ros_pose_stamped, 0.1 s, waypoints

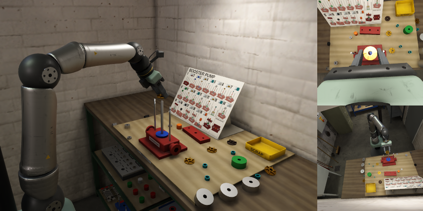R 557 164 272, 57 2 -82, 4 -100 0, 42. Base. Camera 27 -688 597, 48 80 -35, 85 -52 -1
pose: {position: {x: 0.5570, y: 0.1637, z: 0.2723}, orientation: {x: -0.954, y: -0.019, z: -0.298, w: 0.006}}
gripper: {position: 0.0421}
base: {forward: 0.0000, left: 0.0000, turn_left: 0.000}

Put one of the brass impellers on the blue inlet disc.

pose: {position: {x: 0.5618, y: 0.1736, z: 0.2650}, orientation: {x: -0.953, y: -0.009, z: -0.303, w: 0.001}}
gripper: {position: 0.0402}
base: {forward: -0.0004, left: 0.0000, turn_left: 0.000}
